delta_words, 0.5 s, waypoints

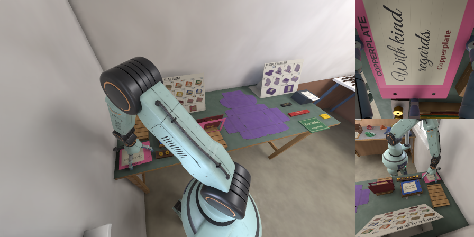R -249 711 313, 1 100 0, 23 -1 97, 142, tips 0 -88 142, 77 45 142, -75 43 143. Base. Head -43 50. Camera 731, 0 76 65, 100 0 0

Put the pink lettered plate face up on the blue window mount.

R right 3 up 38 away 4 ccw 3t500505502i494495503m504499502 E501500
